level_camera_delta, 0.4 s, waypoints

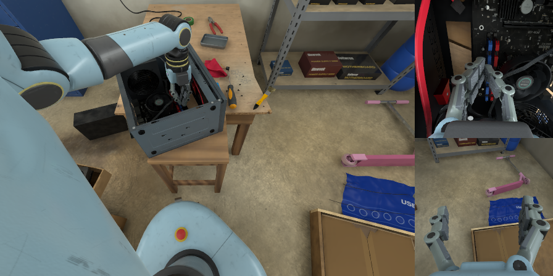R 505 364 64, 43 52 74, 90 -21 -38, 104. L -94 471 432, -5 99 -10, -91 -8 -40, 0. Camera 979, 0 86 51, 100 0 0

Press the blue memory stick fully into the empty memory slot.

R500500500 L498437493500500499500
